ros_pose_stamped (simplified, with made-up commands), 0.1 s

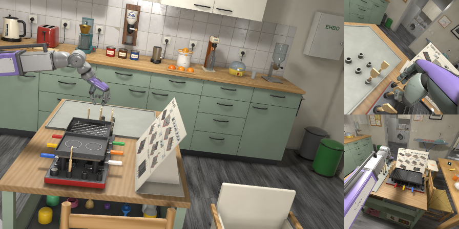R 719 -132 1046, -1 -1 -100, 100 -10 -1, 23, tips 15 29 122, 24 67 123, 6 66 123, -9 31 78, -18 33 70. Base. Camera 486 -1597 1580, 36 87 -34, 93 -32 17
pose: {position: {x: 0.7189, y: -0.1316, z: 1.0460}, orientation: {x: 0.740, y: 0.672, z: -0.006, w: 0.002}}
gripper: {position: 0.0229}
thumb: {thumb_x: 0.0148, thumb_y: 0.0286, thumb_z: 0.1220}
index: {index_x: 0.0239, index_y: 0.0665, index_z: 0.1233}
middle: {middle_x: 0.0061, middle_y: 0.0663, middle_z: 0.1228}
ring: {ring_x: -0.0085, ring_y: 0.0312, ring_z: 0.0784}
little: {little_x: -0.0183, little_y: 0.0325, little_z: 0.0699}
base: {forward: 0.0000, left: 0.0000, turn_left: 0.000}

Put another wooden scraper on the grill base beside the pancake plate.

pose: {position: {x: 0.7376, y: -0.0816, z: 1.0372}, orientation: {x: 0.752, y: 0.659, z: -0.001, w: -0.002}}
gripper: {position: 0.0226}
thumb: {thumb_x: 0.0149, thumb_y: 0.0285, thumb_z: 0.1220}
index: {index_x: 0.0240, index_y: 0.0659, index_z: 0.1232}
middle: {middle_x: 0.0061, middle_y: 0.0657, middle_z: 0.1226}
ring: {ring_x: -0.0085, ring_y: 0.0310, ring_z: 0.0782}
little: {little_x: -0.0182, little_y: 0.0327, little_z: 0.0703}
base: {forward: -0.0001, left: -0.0001, turn_left: 0.000}
